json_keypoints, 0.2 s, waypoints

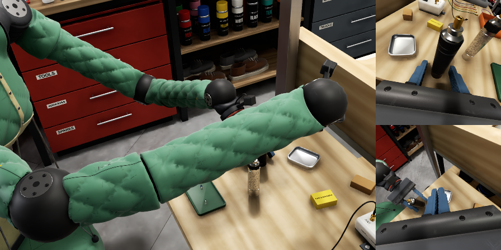R 1000 36 183, -5 73 -68, 100 7 0, 3. L 890 47 20, 63 -59 -51, -69 -72 0, 50. Camera 971 -759 778, -25 74 -62, 96 25 -9
{"right": {"points": [1006.4, -51.8, 265.1, 988.1, 34.8, 183.2, 1011.5, 36.6, 183.2]}, "left": {"points": [814.7, 118.5, 81.0, 865.7, 22.0, 20.0, 913.8, 72.6, 20.3]}}

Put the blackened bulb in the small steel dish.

{"right": {"points": [1006.0, -51.9, 265.3, 989.0, 34.8, 183.4, 1009.8, 36.3, 183.3]}, "left": {"points": [815.6, 118.2, 81.4, 861.0, 15.9, 20.4, 920.4, 78.3, 20.8]}}
